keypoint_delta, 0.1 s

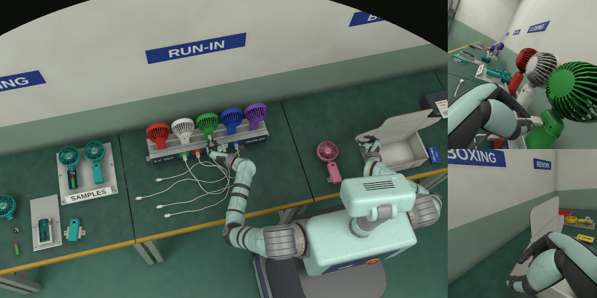R 604 1639 776, -41 62 67, 85 1 52, 14, tips 13 21 105, 13 58 105, 6 37 62. L -19 1732 806, -30 25 92, 95 3 30, 0, tips 11 -33 104, 14 -47 105, 5 -38 52. Base. Camera 1894, 2 91 41, 100 -2 0

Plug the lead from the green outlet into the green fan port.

R500500501496501497504501502t500500500i500500500m500500499 L499500503502500501502501501t502494498i501506498m500500500 B500500500
